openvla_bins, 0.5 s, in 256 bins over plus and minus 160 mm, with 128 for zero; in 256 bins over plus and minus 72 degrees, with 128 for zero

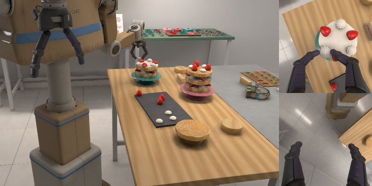R -211 -73 708, -3 92 40, 61 -30 73, 126, tips 0 -74 146, 0 74 147. L -1 -235 1760, 3 71 71, 99 9 -13, 28, tips 0 21 146, 0 -24 147. Base. Camera 1522, 3 -92 -40

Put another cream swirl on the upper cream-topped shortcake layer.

128 128 128 128 128 128 255 128 128 128 128 128 128 124 148 148 129 123 125 28 128 128 128 128 128 128 128 128 128
